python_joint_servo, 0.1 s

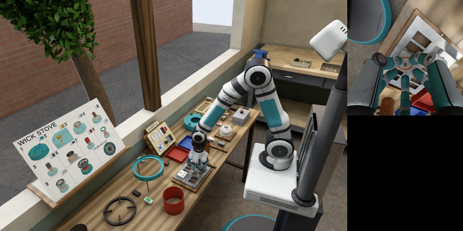R joints -7 16 135 -1 27 38, 429 43 73, 4 0 -100, 86 -51 3, 31, tips 0 -23 147, 24 -8 147, 14 19 147, -14 19 147, -23 -8 147. Torso joints 664. Base. Camera 134 960 1056, 35 -76 -54, -92 -39 -5
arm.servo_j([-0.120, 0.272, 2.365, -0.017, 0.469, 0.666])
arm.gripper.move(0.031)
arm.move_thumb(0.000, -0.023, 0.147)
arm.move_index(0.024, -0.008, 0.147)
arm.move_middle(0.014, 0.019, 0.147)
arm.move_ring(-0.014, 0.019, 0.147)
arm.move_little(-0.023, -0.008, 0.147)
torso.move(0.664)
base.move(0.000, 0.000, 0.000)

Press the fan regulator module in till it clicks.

arm.servo_j([-0.118, 0.289, 2.336, 0.005, 0.514, 0.644])
arm.gripper.move(0.022)
arm.move_thumb(0.000, -0.018, 0.147)
arm.move_index(0.020, -0.006, 0.146)
arm.move_middle(0.011, 0.016, 0.147)
arm.move_ring(-0.011, 0.016, 0.147)
arm.move_little(-0.018, -0.006, 0.146)
